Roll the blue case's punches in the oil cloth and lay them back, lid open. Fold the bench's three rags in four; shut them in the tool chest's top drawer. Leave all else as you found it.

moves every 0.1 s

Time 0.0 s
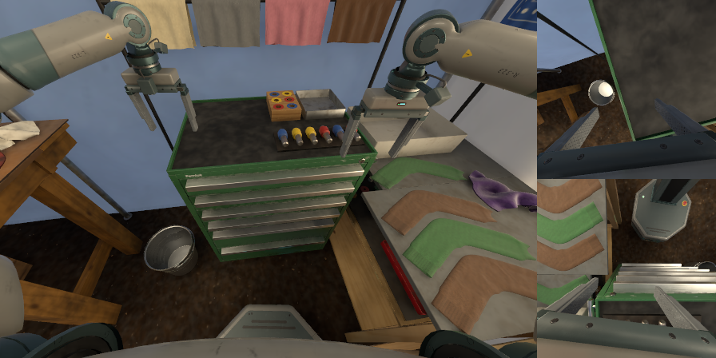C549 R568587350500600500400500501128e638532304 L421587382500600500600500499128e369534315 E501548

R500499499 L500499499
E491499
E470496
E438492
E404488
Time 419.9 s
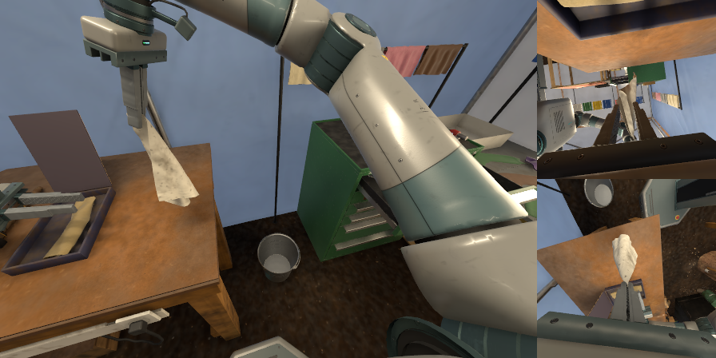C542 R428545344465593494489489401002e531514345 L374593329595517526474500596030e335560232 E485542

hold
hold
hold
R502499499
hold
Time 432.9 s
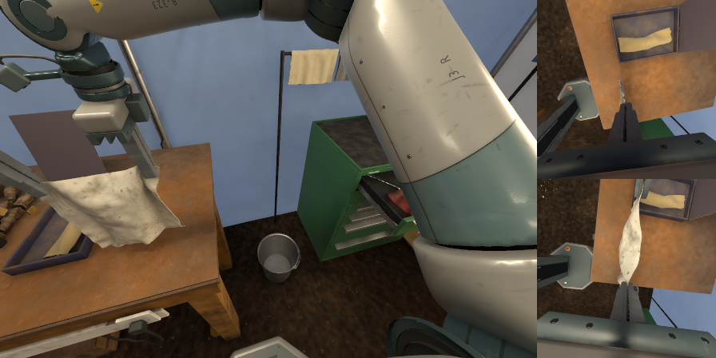C542 R434566327493599509473489596002e523491330 L387567314514598515474489596002e339523232 E485542

E512500
E538500
E571500
E596500
E601500
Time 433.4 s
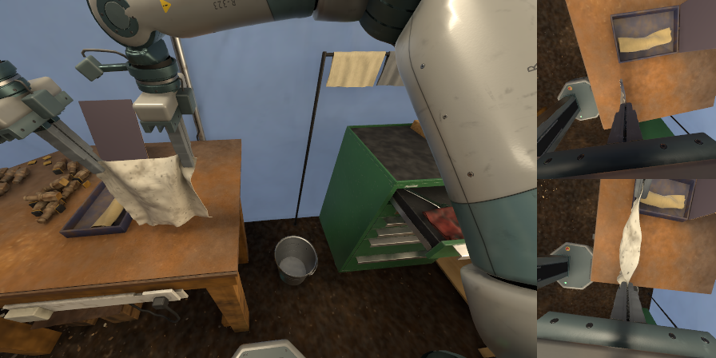C542 R458566339496599510495489599002e545491322 L408567337517598511496489599002e344523268 E498542

E585500
hold
hold
hold
hold
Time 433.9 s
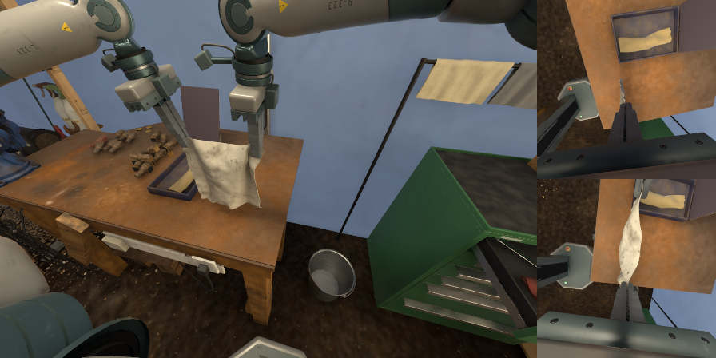C542 R492566347499599511524489596002e570491304 L444567359519598506525489596002e361523311 E515542

hold
hold
hold
hold
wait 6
R501505497500500499500 L500504498
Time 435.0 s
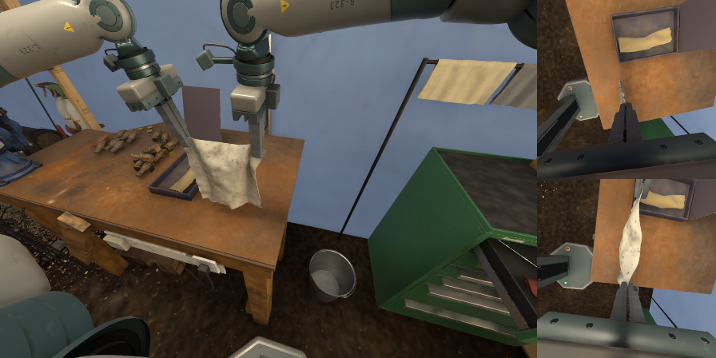C542 R492566347499599511525489596002e570491304 L444567359519598506525489596002e362523311 E515542

R501511496 L499510497500500501500e498502499
R501521495499501498500 L497519496500499502500e496505498
R500528495499501498500 L495525496
R501532498499501497500 L496530499501499502500
R502533502 L498532503501500502500
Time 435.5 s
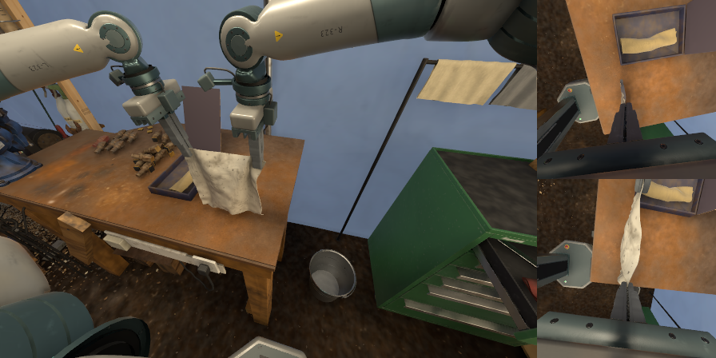C542 R492574346501599510525490596002e569494306 L443574358518598506525490596002e360526311 E515542

R504532508 L501531509
R506530514 L504529515
R507528520 L506527520
R508526523 L507525524
R508524526 L508524526e513503516
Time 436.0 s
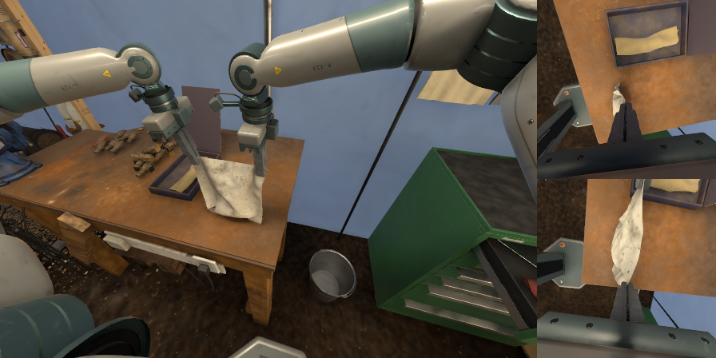C542 R494586351503599510525490596002e568501311 L443586364516598506525490596002e362529314 E515542

R508523527 L508523527e514501516
R509522528 L508522528
R509522528e495520510 L508521528
R509521529 L508521528
R509521529 L509521529
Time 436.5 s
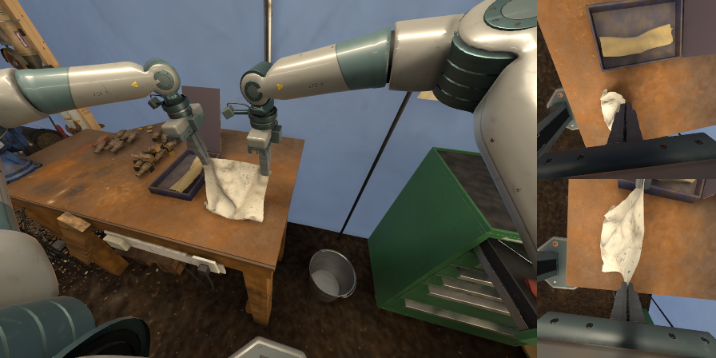C542 R497596364503600509525490596002e567509315 L446596377516598506525490596002e367530320 E515542

R509521529 L509521529
R509521529 L509521529
R509521529 L509521529
R509520528 L509520529
R509520528 L509520529
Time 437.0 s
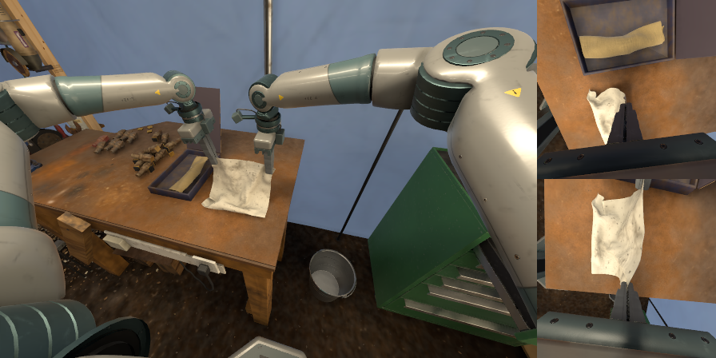C542 R500604375503600509525490596002e565517318 L449604388516598506525490596002e374532327 E515542

R510520529 L509520529
R510520530 L509520529
R510520530 L509519529e524507519
R509519530 L509519530
R509518529 L509518529
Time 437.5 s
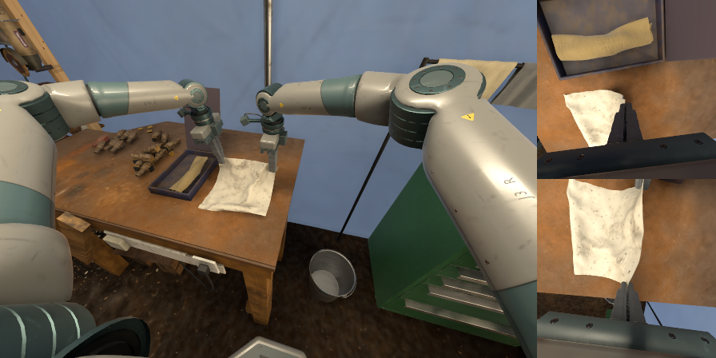C542 R503611386503600509525490596002e561527321 L452612399516598506525490596002e382535334 E515542

R508515525 L507515526
R506512520 L506512520
R504507512 L504506513
hold
hold
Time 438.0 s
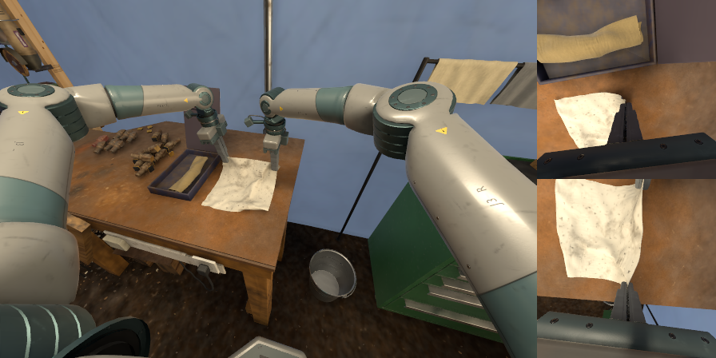C542 R505616394503599510525490596002e558533323 L454616407516598506525490596002e388537338 E515542

hold
hold
L501499499
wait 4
R500498499
hold
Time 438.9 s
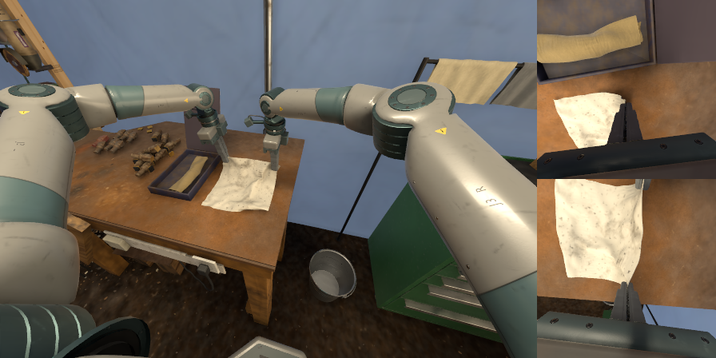C542 R505616394503599510525490596002e557534323 L454616407516598506525490596002e388538338 E515542

hold
R501499498
hold
hold
R500492493 L499492493
R498485487 L498484487499500501500
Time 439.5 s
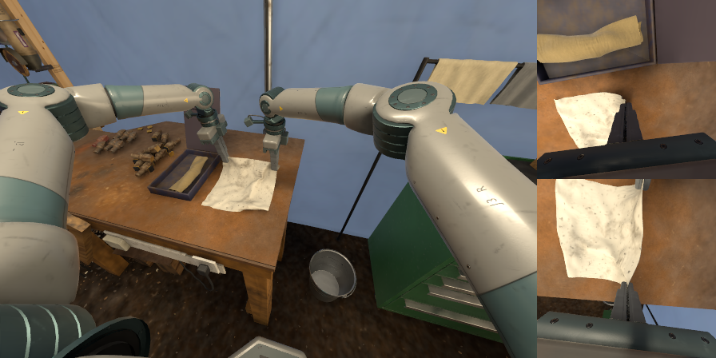C542 R505616394503599510525490596002e557533323 L454616407516598506525490596002e388537338 E515542

R495473478499500500500 L495472479
R493465470498500501500 L494463471498500501500
R493459466 L492458467498500501500
R492457463497500501500 L492456464497500501500e485480485
R491457462 L491456462
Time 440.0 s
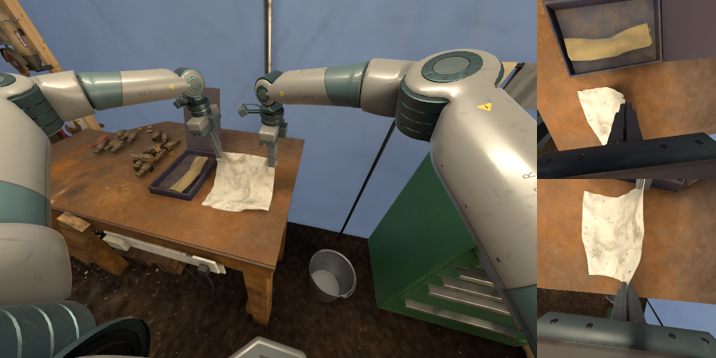C542 R502604384502600509525491596002e562523320 L452604397515599505525491597002e381532333 E515542

R491458461497500501500e506468489 L491457461497500501500
R491459459497500501500 L490459460
R491459458 L491459459497500501500
R490460457497500500500 L490460458
R490461457497500500500 L490461457497500501500
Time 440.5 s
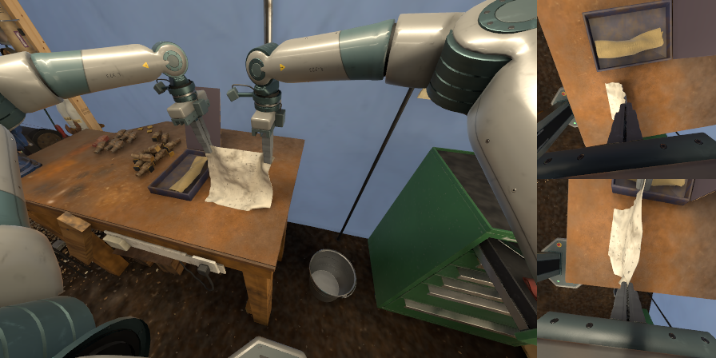C542 R498587368501600506525494597002e566509315 L448587381514599502525495597002e374526325 E515542

R490465455497500500500 L490464455497500501500
R489468453497500501500 L489468453497501501500e483491480
R488473450497500501500 L488473450497501501500e482493479
R488478448496500501500 L488477448497500501500
R487485446 L487484446497500501500
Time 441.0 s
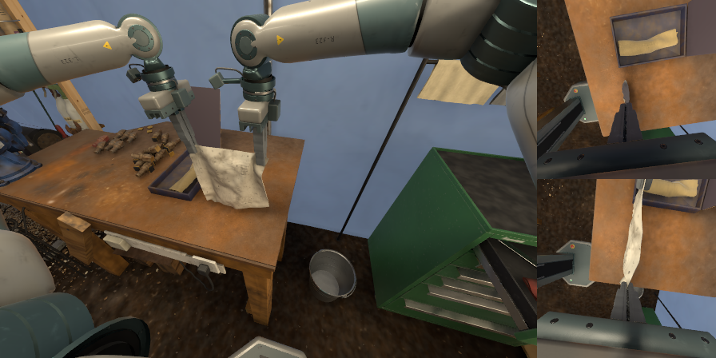C542 R493576350501600502525498597002e568499310 L443576363513599499525498597002e366523317 E515542

R487492447 L487491447
R489496453e499486491 L489497454
R491499462e499489493 L491500462
R495500475e498493496 L495500475
L498500486499500500500
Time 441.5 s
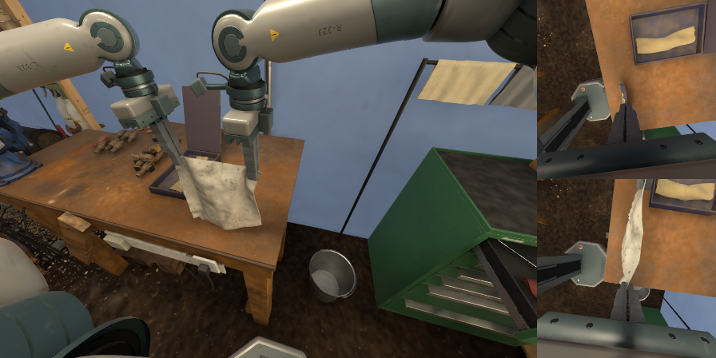C542 R489575335501600501525499597002e568494307 L439575348513599497525499597002e359526309 E515542

hold
hold
hold
hold
hold
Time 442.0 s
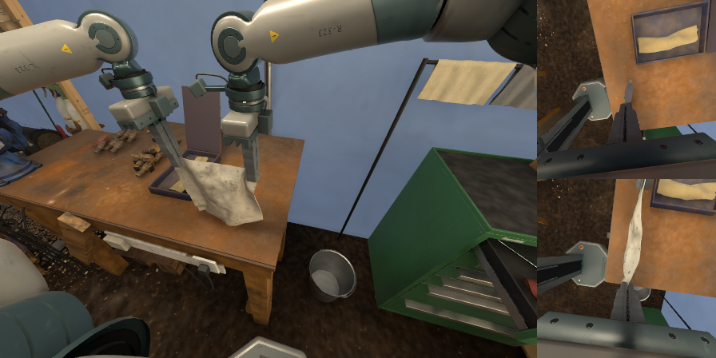C542 R489575334501600500525499597002e568494306 L439575347513599496525500597002e359526309 E515542

hold
hold
hold
hold
hold
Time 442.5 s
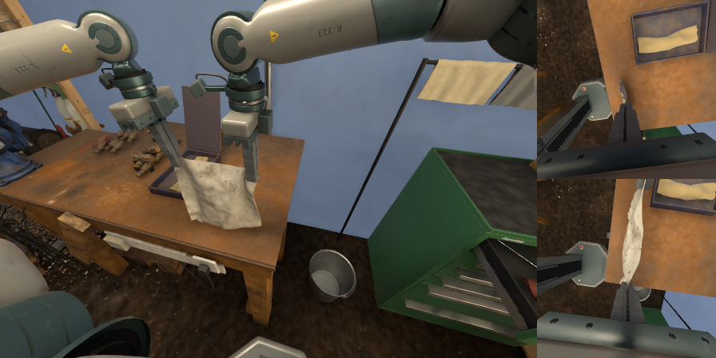C542 R489575334501600500525499597002e568493306 L439575347513599496525500597002e359526309 E515542

hold
hold
hold
hold
hold
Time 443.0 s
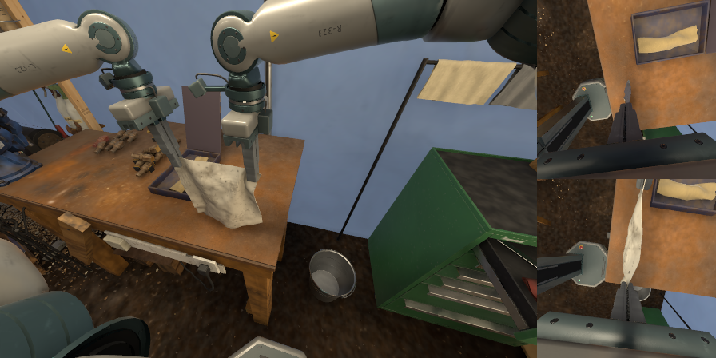C542 R489575334501600500525499597002e568493306 L439575347513599496525500597002e359526309 E515542

hold
hold
hold
hold
hold
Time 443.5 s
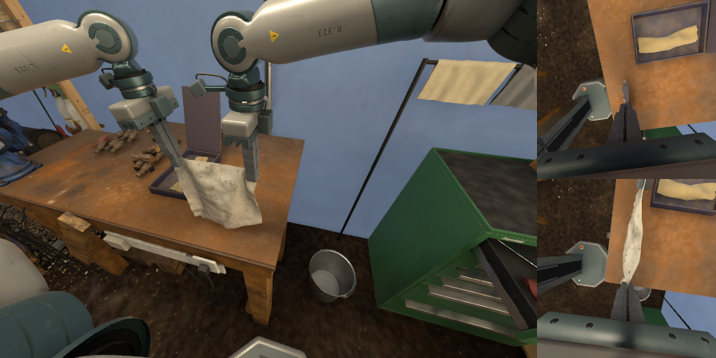C542 R489575334501600500525499597002e568493306 L439575347513599496525500597002e359526309 E515542

hold
hold
hold
hold
hold
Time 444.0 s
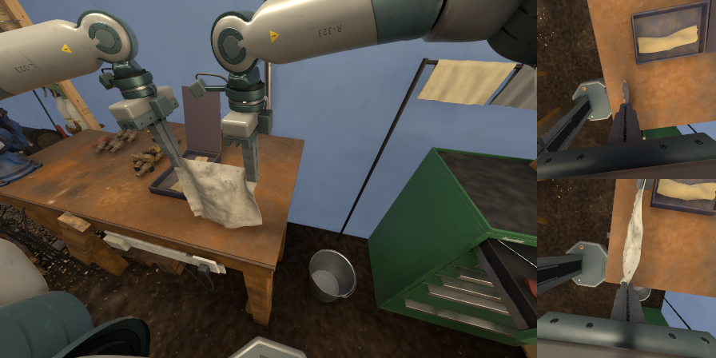C542 R489575334501600500525499597002e568493306 L439575347513599496525500597002e359526309 E515542

hold
hold
hold
hold
hold
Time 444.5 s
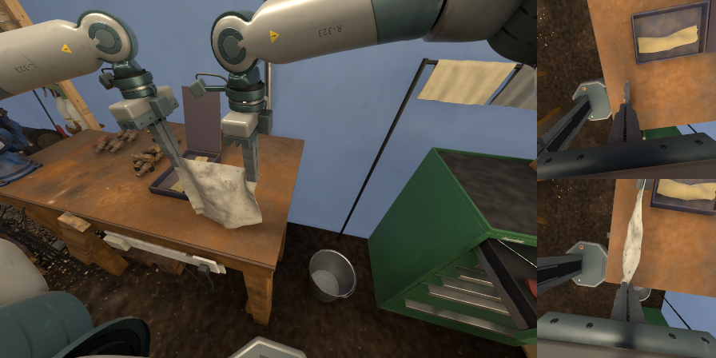C542 R489575334501600500525499597002e568493306 L439575347513599496525500597002e359526309 E515542

hold
R499499491497501501500 L499498491497500501500
R496499483493501502500 L496498483494500501500
R493499471489501504500 L493499471489500503500
R490499462485500505500 L490499461486500504500e497500496
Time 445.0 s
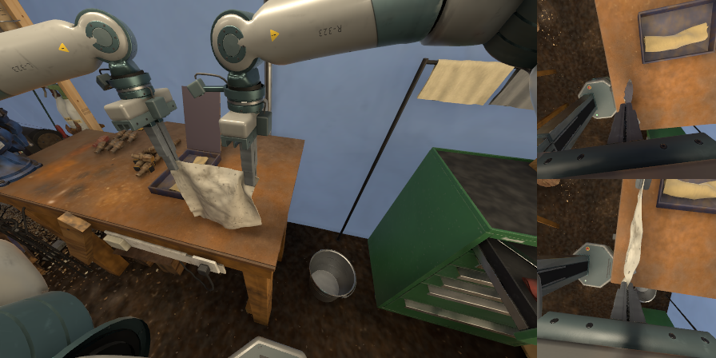C542 R488575331499600495525505597002e569495307 L438575344512599492525505597002e358526308 E515542

R489500455483500505500 L489501455483501504500
R488501452482500505500 L488501452482501504500
R488503451482500505500 L487503451482501504500
R488504452483500505500e502518510 L488504453484500505500
R490505459485500504500 L490505459486500504500
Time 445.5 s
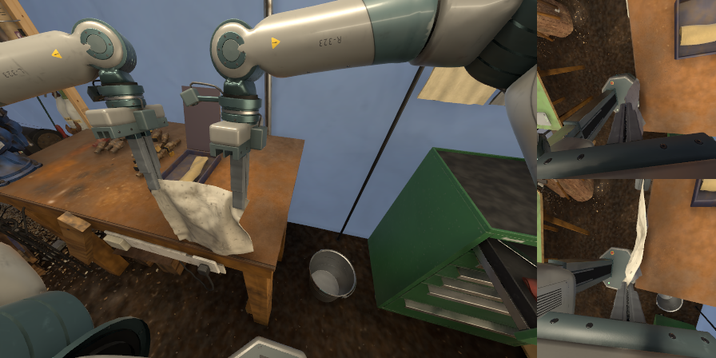C542 R483576312492595471524530592002e570501311 L433576325506595469524529593002e356528306 E515542

R493504466489500503500 L492504467489500503500
R496502478493500502500 L495502478493500502500
hold
R500499494498500501500 L500499494498500501500
hold
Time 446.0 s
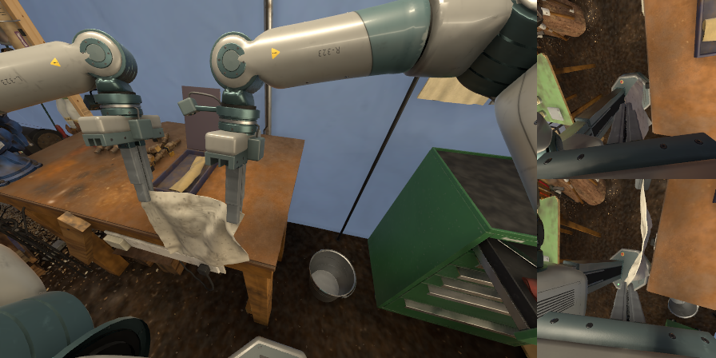C542 R481577305490593464524538590002e571504312 L431577318504592461523537590002e355530305 E515542

hold
L501499499
hold
hold
hold
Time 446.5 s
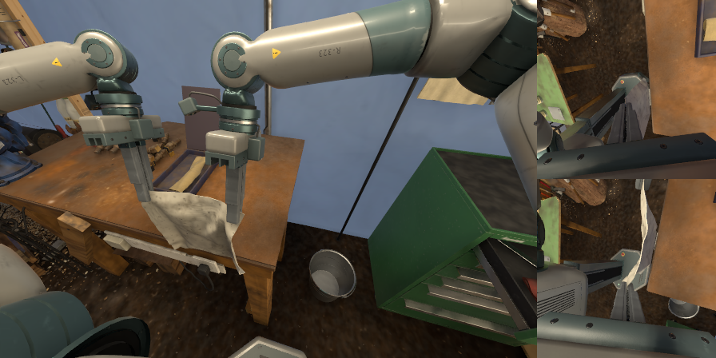C542 R481577305490593463523538589002e571504312 L431577318504592461523537590002e355530305 E515542

hold
hold
hold
hold
hold
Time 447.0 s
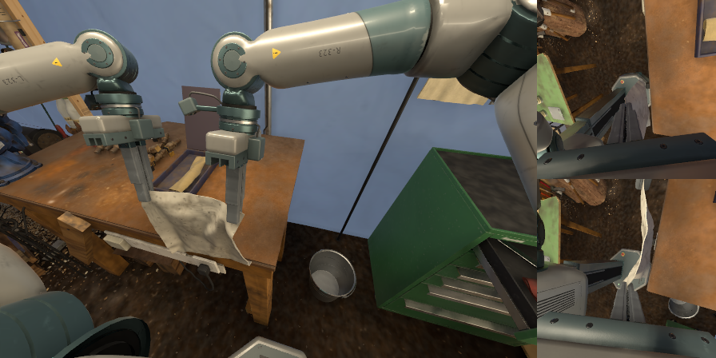C542 R481577305490593463523538590002e571504312 L431577318504592461523537590002e355530305 E515542

hold
hold
hold
hold
hold
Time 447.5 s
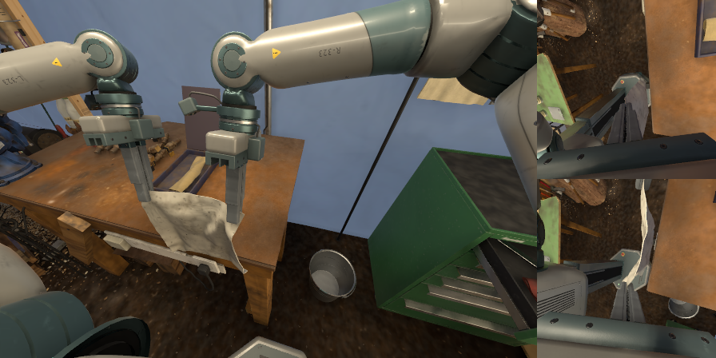C542 R481577305490593463523538590002e571504312 L431577318504592461523537590002e355530305 E515542

hold
hold
hold
hold
hold
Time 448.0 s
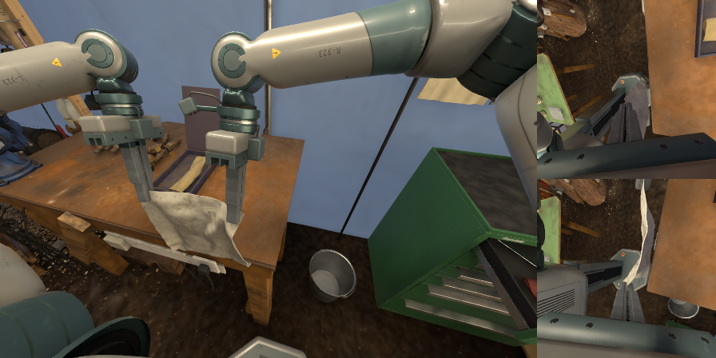C542 R481577305490593463523538590002e571504312 L431577318504592461523537590002e355530305 E515542

hold
hold
hold
hold
hold
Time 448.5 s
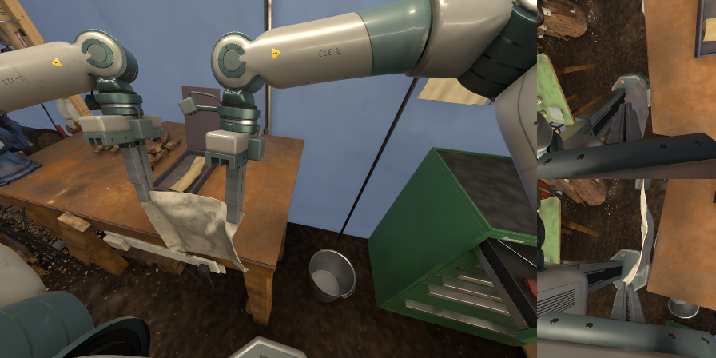C542 R481577305490593463523538590002e571504312 L431577318504592461523537590002e355530305 E515542

hold
hold
hold
hold
hold
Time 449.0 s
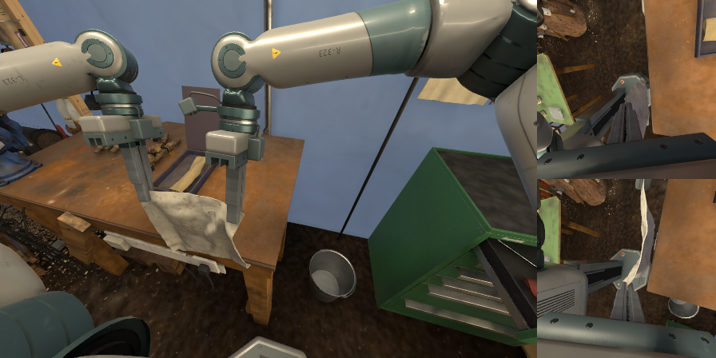C542 R481577305490593463523538590002e571504312 L431577318504592461523537590002e355530305 E515542

hold
R500505499501500500500 L501505498
R500512498 L501512498501500500500
R501522498502500499500 L501522498e495507497
R501530498502500499500 L501529498502500499500
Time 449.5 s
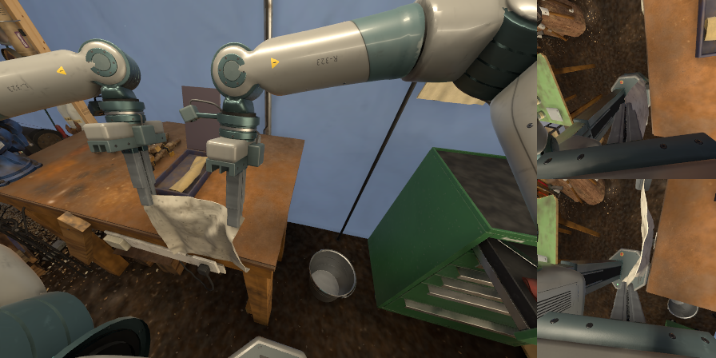C542 R481581305490593465524537590002e570505313 L431581318504592461523537590002e355531305 E515542

R501535500503500499500 L501534499503500499500
R502537501505499499500 L501536501505500499500
R503536506508499498500 L502537505507500498500
R504536510510500498500 L504536510510500497500
R506533517512500497500 L506533516513500497500
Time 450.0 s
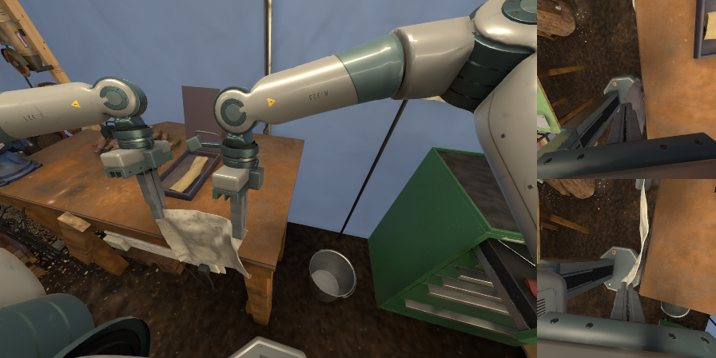C542 R482594307493595471524530592002e568508315 L432594320506594467524531592002e353536303 E515542

R507530522513500497500e489494498 L507529522514500496500
R509525528514500496500e489494498 L509524528514500496500
R510520532514500496500e490493497 L510520532514500496500
R510517535514500497500e492495498 L510517535514500497500e502501504
R511515537513500497500 L511515537513500497500e505499507
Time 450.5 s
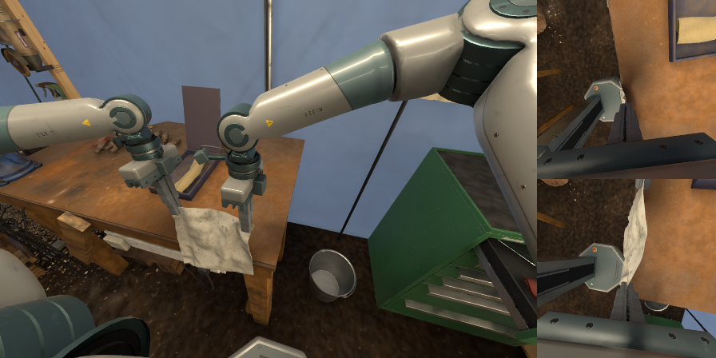C542 R485605319497599489525511596002e565506314 L435605332511598486525511596002e352539303 E515542

R511513537512500497500 L511513537512500497500e506497508
R511511538511500497500 L511511537511500497500e506499509
R511510538510500498500 L510510537509500497500
R511509538509500498500 L510509537508499498500
R511508537508500498500 L511508538508499498500
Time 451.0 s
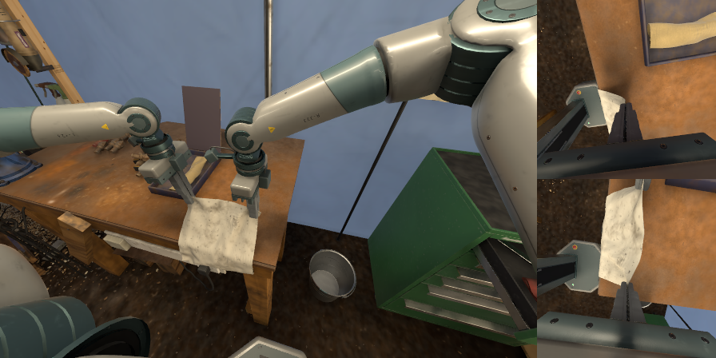C542 R488609332500600501525499597002e564506314 L438609345514599497525500597002e355539307 E515542

R511508537507500498500 L511508538508500498500
R511507537507500499500 L511507538507500498500
R511507537506500499500 L511506537506500499500
R511506537 L511505537505500499500e516496519
R511505537 L511505537e519494521
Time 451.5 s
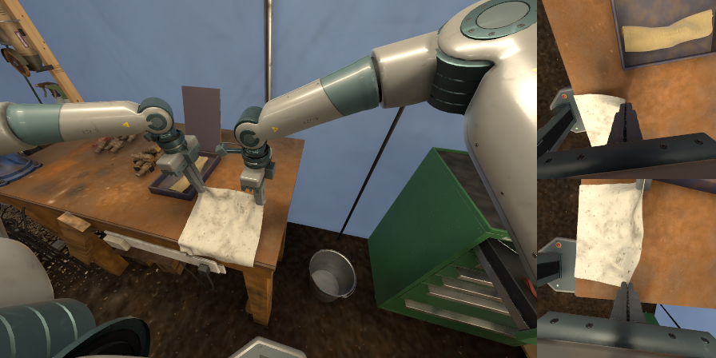C542 R492613349502600509525491596002e564510316 L443613361516599505525491596002e359538313 E515542

R511504536 L511504536
R511504536 L511503536
R511503536 L510503536
R511503536 L510503536
R511503536 L511503536
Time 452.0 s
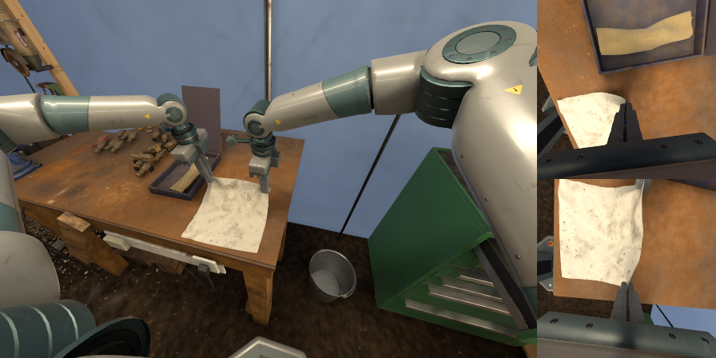C542 R496614363502600509525490596002e565516318 L446614376516599506525490596002e366536321 E515542

R510503536 L511503536
R511502536e492516506 L511502536
R510502536e490516506 L511502536
R510501536e489517506 L510501536
R510501536e489520506 L510501536
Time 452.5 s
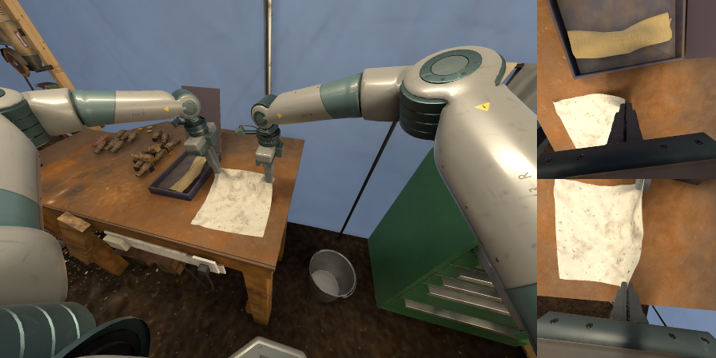C542 R500616377502600509525490596002e563522320 L450616390516599506525490596002e375536329 E515542

R511501536e488522506 L511501536
R511501535 L511500536
R510500530 L510500531
R508499524 L508500524e521500514
R505499515 L505499514
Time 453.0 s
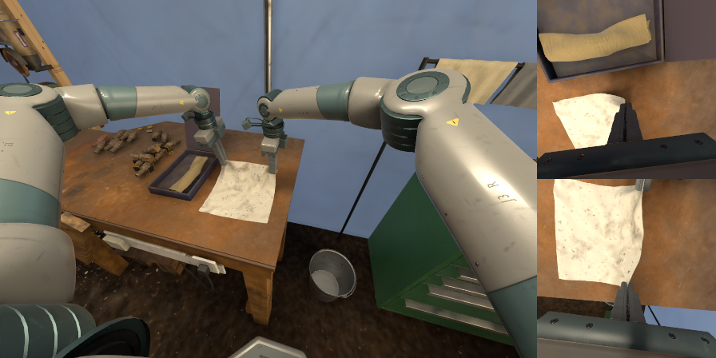C542 R503616389502600509525490596002e559529322 L453617402516599506525490596002e384537336 E515542

hold
L501498502
hold
R501499499501500500500
hold
hold
